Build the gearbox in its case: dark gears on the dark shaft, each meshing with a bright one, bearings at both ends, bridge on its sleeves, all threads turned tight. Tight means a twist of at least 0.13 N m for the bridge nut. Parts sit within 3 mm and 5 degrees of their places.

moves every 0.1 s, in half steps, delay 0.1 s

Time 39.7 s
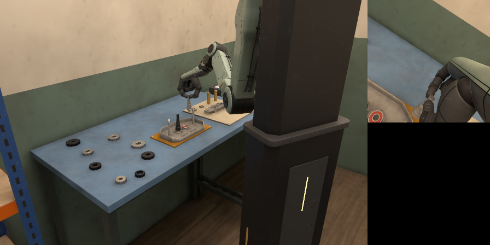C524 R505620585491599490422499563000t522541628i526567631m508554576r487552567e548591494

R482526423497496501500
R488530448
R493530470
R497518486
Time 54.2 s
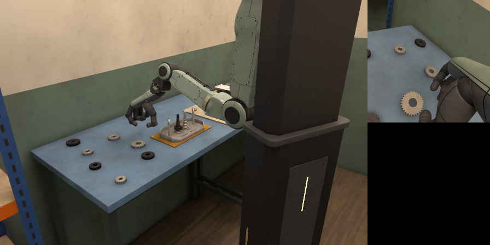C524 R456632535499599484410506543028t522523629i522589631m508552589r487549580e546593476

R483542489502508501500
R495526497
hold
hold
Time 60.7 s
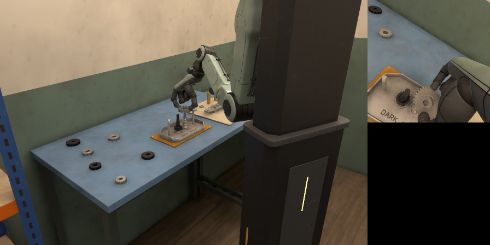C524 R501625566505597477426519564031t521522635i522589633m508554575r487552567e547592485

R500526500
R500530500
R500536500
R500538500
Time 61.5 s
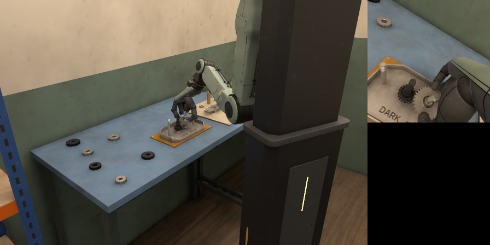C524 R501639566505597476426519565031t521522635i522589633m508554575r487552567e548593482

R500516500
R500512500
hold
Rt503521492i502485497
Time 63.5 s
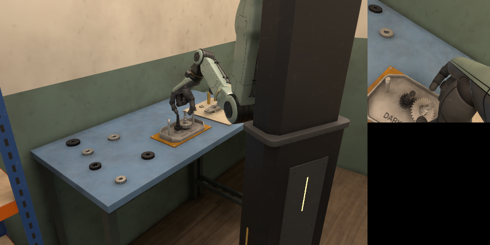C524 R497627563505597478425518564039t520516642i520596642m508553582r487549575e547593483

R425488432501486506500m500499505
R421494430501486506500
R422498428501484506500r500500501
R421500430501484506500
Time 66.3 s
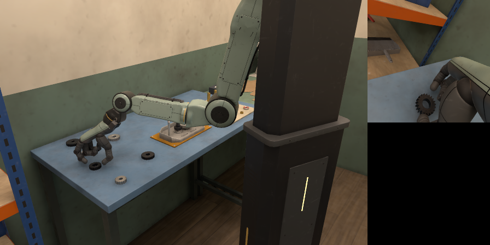C524 R416647490498599486401500514034t520519636i521593637m508552589r487549580e530591477

R500520500t501507499i501493498m500500498r500500498
R500518500t501502497i500499498m499500500r500500501
R500518500t500503500i500497498m500500499r500500499
R500510500t501508496i501493496m500500497r500500497
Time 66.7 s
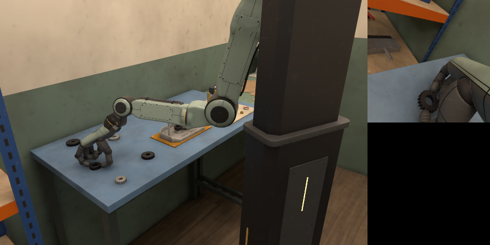C524 R416651491498599486401500514026t521525632i522587633m508552588r487549579e530591477

Rt501498499i500502499m500500501r500500501
Rr500500502
Rt500494500i499506501
Rt500499500i500499501
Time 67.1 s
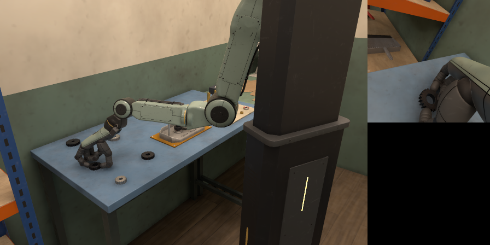C524 R416653491498599486401500514024t522527628i522586630m508552588r487548579e530591477

Rt500505501i501494501
R500504500t500510500i501490500
Rt500506500i500499500
Rt500504499i500497499m500500498r500500498
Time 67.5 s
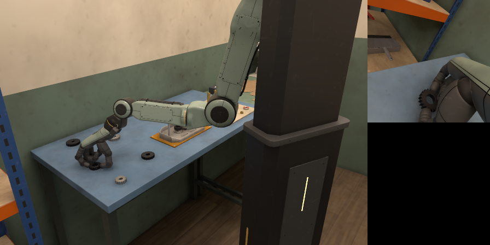C524 R416653491498599486401500514022t522527629i523584630m508552589r487549580e530591477

Rt500508497i501492496m500500496r500500496
Rt501511496i502488495
Rm500500496r500500496
Rt501512497i502487496m500500496r500500497
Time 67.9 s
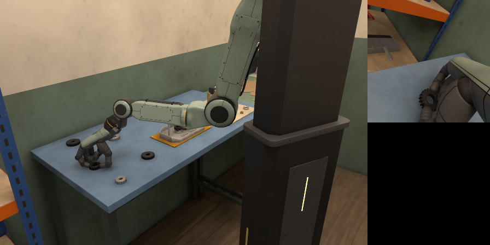C524 R416653491498599486401500514020t522529628i523583629m508552586r487549577e530591477

Rm500500496r500500497
R500500500m500500496r500501497
R502488501m500500496r500501497
R503472502t501510498i502489497m500500496r500501497
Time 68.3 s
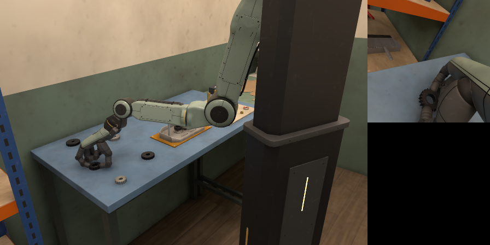C524 R416653491498599486401500514019t522529628i523583630m508552582r487549573e530591477

R511450509t501506498i501493498m500500497r500501497
R523438519500498500500t501505499i501495499m500501497r500501497
R540436534500496500500i501494498r500501498
R554438550500496500500t500507498i501492497r500501499
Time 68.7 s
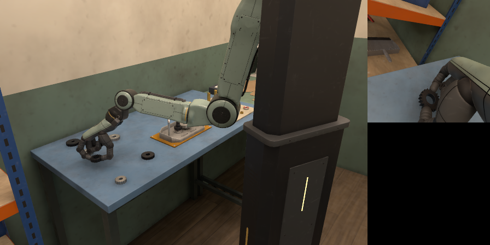C524 R418644493498599486401500513020t523529629i523583630m508553577r487550569e532591477

R564446556t500508497i501491496
R570456562499496497500t501510497i502490496
R573464564499494497500t501511497i502489496
R573468564t501512496i502488495
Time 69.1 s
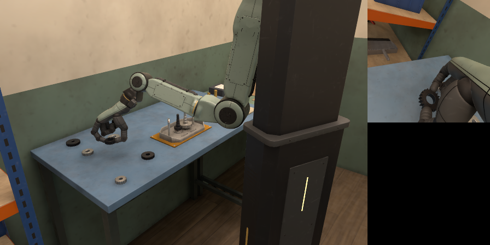C524 R432632505498599486401499511020t522529628i523583630m508554576r487551568e539592477

R575474565501496498500
R576476567501496498500t501513496i502487495
R576480567499496497500
R576482567499496497500
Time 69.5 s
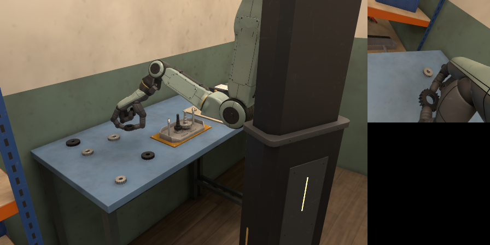C524 R448626519498599486400499508020t522529628i523583630m508554576r487551568e544593477

R577486569501496498500
R577488569501496498500
R577490569
R577494569499496497500
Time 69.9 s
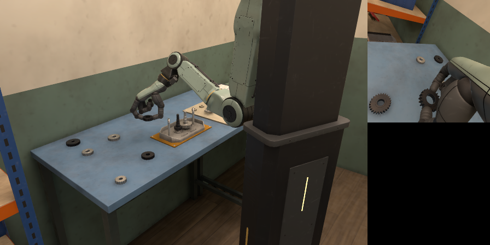C524 R463623532498599486400499506020t522529628i523583630m508554576r487551568e545593479

R578498568
R576502567501496498500
R570508562502496497500
R560512554
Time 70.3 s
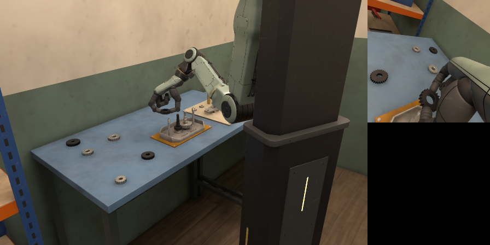C524 R482622548498599486400499503020t522529628i523583630m508554576r487551568e545592485

R544518539499498497500
R527522524
R513514513
R504504505
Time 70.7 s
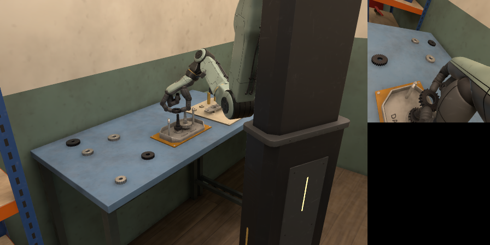C524 R492626557499599485400499501020t522529628i523583630m508554576r487551568e546591490

hold
hold
R501504498
R503510499
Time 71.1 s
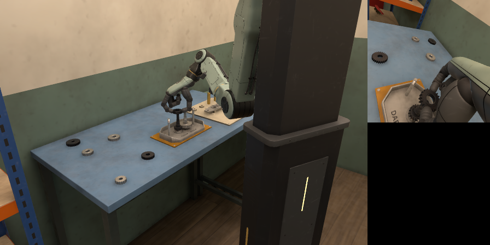C524 R492626557500599486400500501020t522529628i523583630m508554576r487551568e546591490

R503518499
R501524498
R501530498
R500534500
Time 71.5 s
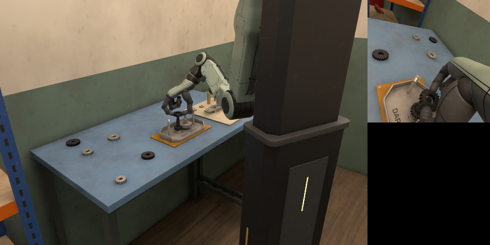C524 R493630557500599486400500501020t522529628i523583630m508554576r487551568e546591489

R500536500
R500534500
R500530500
R500524500
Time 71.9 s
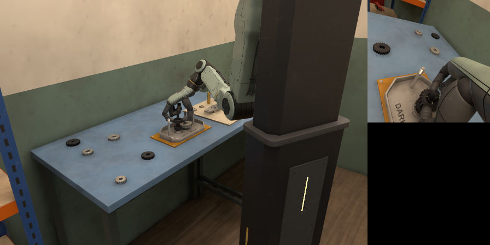C524 R493638557500599485400500501020t522529628i523583630m508554576r487551568e547592488

R500518500
R500514500
hold
R500502500
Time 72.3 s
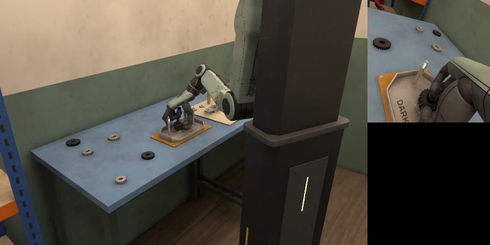C524 R493643557500599486400500501020t522529628i523583630m508554576r487551568e547592488

R500500500
hold
Rt502510497i502490497
Rt500503499i500496499
R500498500t500499500i499500500
R500496500
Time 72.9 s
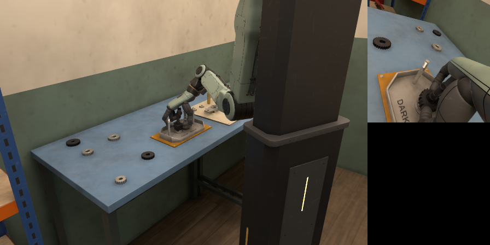C524 R493643557500599486400500501020t522529629i523584630m508554576r487551568e547592488

R500492500t500499500i500500499
R500474500t500499499i500500499
R500452500t500497500i500502499
R497438501t499496500i499504500m500499502r500499502
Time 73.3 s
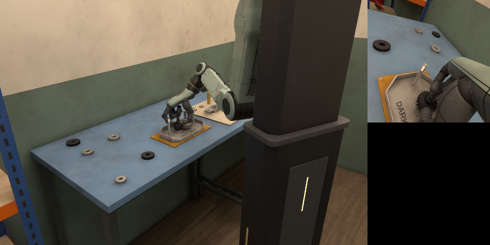C524 R493639557500599486400500501022t522527628i523584630m508554576r487551568e547592488

R489436498m500499507r500498506
R465450495500506500500m500501508r500499506
R439466492500512500500m500500507r500499507
R416480490500516500500m500500507r500499506
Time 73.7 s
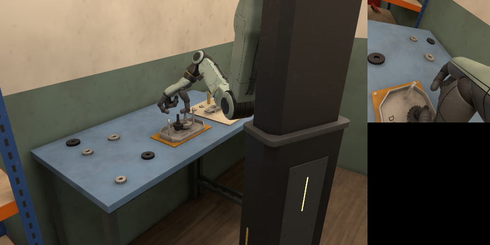C524 R488626557499599487400500505028t521524629i522588630m508553583r487550573e546591489

R405488490500518500500r500499505
R399496489499520502500m500500504
R399502489499522502500
R400508487501522503500
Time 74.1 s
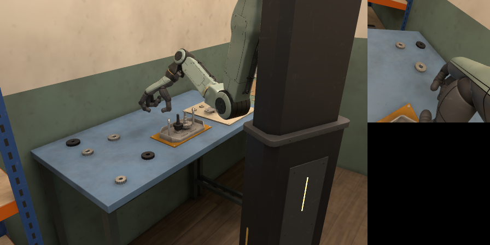C524 R469624555499599486401501517028t521524629i522588630m508553589r487549579e541591490

R399512489502522504500
R400516490502522501500
R401520488502520501500
R403530489501520503500
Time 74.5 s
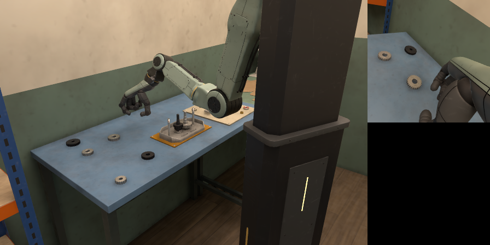C524 R447627552497599486405501533028t521524629i522588630m508553590r487549579e534590491

R408536489501522503500
R421542491503520502500
R437548491503516502500
R461548494501512503500
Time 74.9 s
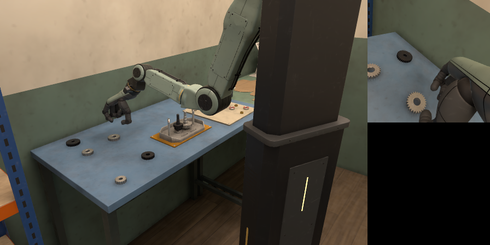C524 R425635550495599487412501548028t521524629i522588630m508553590r487549579e525587493

R482540498
R494524501
hold
hold
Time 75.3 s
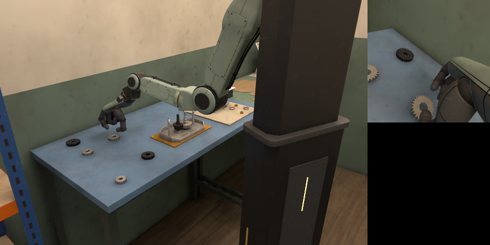C524 R421642549493599487414501551028t521524629i522588630m508553590r487549579e522586493

hold
R502514501t500496504i499504504
R501526503t497496506i498505507
R501530503i499505506
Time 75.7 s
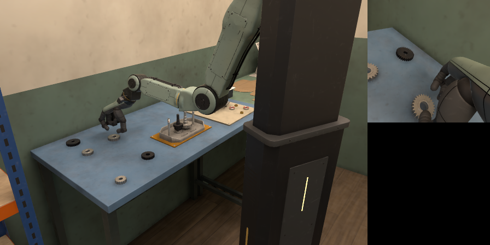C524 R421644549493599488414500551031t521522631i521591632m508553590r487549579e522587493

R499528502t498498503i499502504
R500526500t500499502
R500520500t501499502
hold
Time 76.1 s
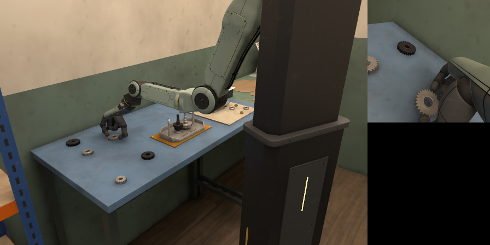C524 R421650550493599488414500551036t519519636i520594638m508553590r487549579e522586494

R503504499
Rt501500500
Rt501499500
R501506498t501501497i500498497
R499512497t502505493i502495492
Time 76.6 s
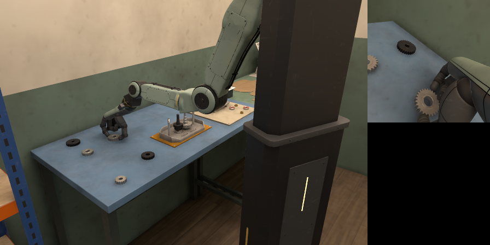C524 R421650550493599488414500551035t520519636i520594638m508553590r487549579e522586494

R499518497t502508494i502492493
R501514498t501509496
Rt500499502i500499500
Rt500504502i501494499m500500497r500500498
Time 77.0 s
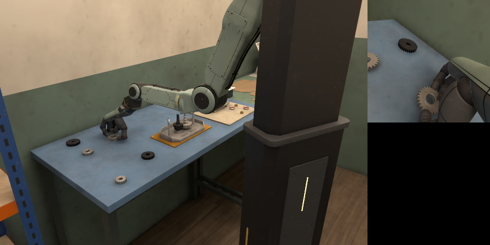C524 R421652549493599488414500551027t522524629i522589631m508553590r487549579e522586494

Rt500509500i502489497m500500496r500500496
Rt500512499i502487496
Rt500513498i502486495m500500496r500500497
Rt501514495m500500496r500500497
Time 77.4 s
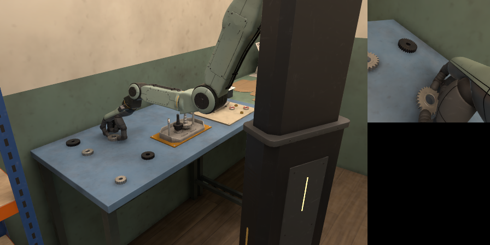C524 R421652549493599488414500551027t522524630i522588631m508553586r487549576e522586494

R500504500m500500496r500500497
R500494500502500501500m500500496r500501497
R500478500m500500496r500501497
R506460501
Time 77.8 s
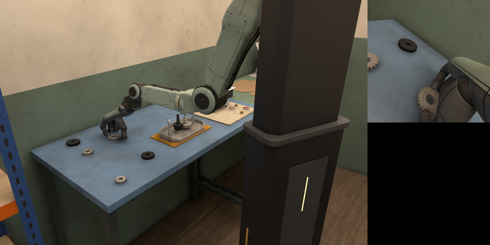C524 R421652549493599488414500551026t522525629i522587631m508553580r487549572e522586493

R515446502500502500500m500500497r500501497
R532438506500504500500
R547436511m500501498r500501498
R566440515498504499500
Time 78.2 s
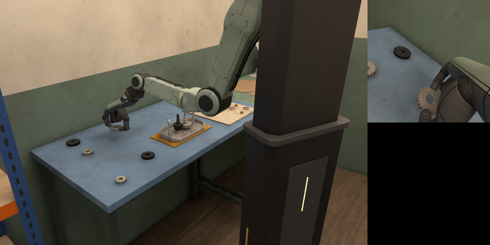C524 R426640550492599489415499553026t522525629i522587631m508553577r487551569e525588492

R581444518498506499500
R590452518
R592460519499504497500
R593466521499506497500
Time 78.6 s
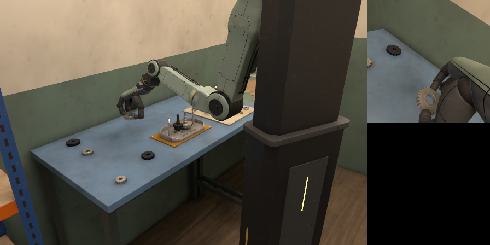C524 R441629553491599489417499555027t522525629i522587631m508554576r487551568e534590488

R596472520498506499500
R598476521498504499500
R599480522499504497500
R600486520499504497500
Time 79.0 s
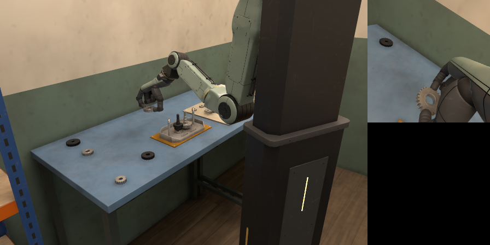C524 R462623558491599489419499559027t522525629i522587631m508554576r487551568e542592483

R600490520499504497500
R598494521499506497500
R593498521
R584506517499504497500
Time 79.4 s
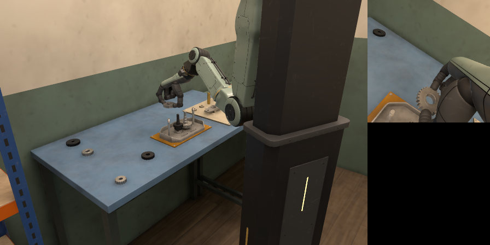C524 R486620563491599490422499562027t522525629i522587631m508554576r487551568e548593479

R569512515
R547520511500502500500
R531524507
R517516503
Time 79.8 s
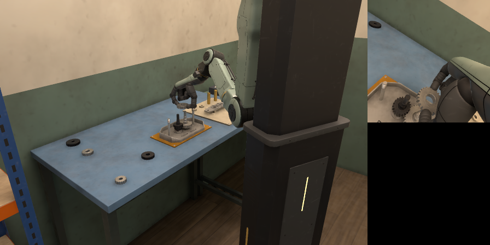C524 R499624566490599489423499563027t522525629i522587631m508554576r487551568e550593477

hold
hold
hold
R499508502499502497500
R499518502
